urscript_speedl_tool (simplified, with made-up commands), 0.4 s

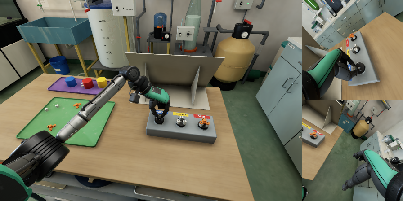R 413 275 164, 0 100 -1, 29 1 96, 96, tips 15 -12 123, 21 106 124, 4 106 125, -13 107 122, -28 104 102. L 31 450 419, 2 100 0, -100 2 -5, 5, tips 15 -32 124, 16 -59 126, 7 -44 66, -9 -41 59, -21 -41 54. Base. Head 17 39. Camera 532, -1 66 75, 100 1 0

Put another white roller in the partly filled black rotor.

right: speedl(in_tool([0.000, 0.000, 0.000, 0.00, 0.00, 0.00]), a=5)
right: rq_move(0)
right: set_thumb([0.000, 0.000, 0.000])
right: set_index([0.000, 0.000, 0.000])
right: set_middle([0.000, 0.000, 0.000])
right: set_ring([0.000, 0.000, 0.000])
right: set_little([0.000, 0.000, 0.000])
left: speedl(in_tool([-0.009, 0.026, -0.049, 0.00, 0.00, -0.07]), a=5)
left: rq_move(217)
left: set_thumb([0.000, 0.012, 0.000])
left: set_index([-0.002, -0.018, 0.000])
left: set_middle([0.000, 0.000, 0.013])
left: set_ring([0.000, 0.002, 0.009])
left: set_little([-0.001, 0.001, 0.004])
set_base([0.000, 0.000, 0.000])
set_head([0.00, 0.00])
